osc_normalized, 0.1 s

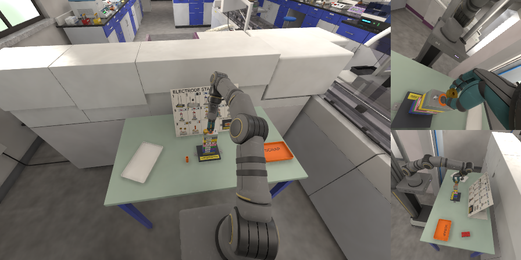R 501 -1 232, 0 0 -100, -89 45 0, 17, tips 13 24 104, 20 55 106, 5 54 105. Base. Head -8 48. Camera 18 147 762, 66 -9 -74, -14 -99 0

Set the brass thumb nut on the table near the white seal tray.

[-0.011, 0.169, -0.026, -0.003, -0.001, -0.155, 0.95, 0.006, 0.007, -0.005, 0.000, 0.000, 0.000, 0.000, 0.000, 0.000, 0.000, 0.000, 0.000, 0.000, 0.000]
